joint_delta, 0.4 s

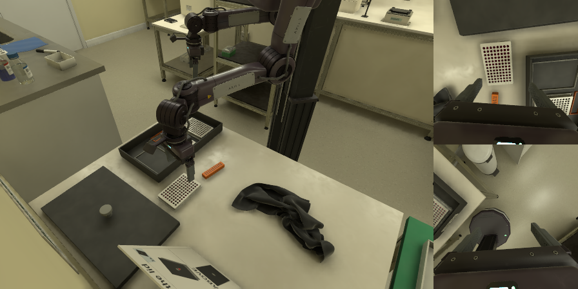R joints -30 -1 3 120 -9 -85 6, 310 -228 142, 7 0 -100, 0 -100 0, 110. L joints 3 -4 12 82 41 -83 -23, 431 318 82, 0 -1 -100, 50 -87 0, 103. Torso joints 945. Base. Camera 429 866 671, -15 -72 -67, -98 21 0

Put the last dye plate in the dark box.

R499500500500500501500500 L575479612382488585513503 B500500500
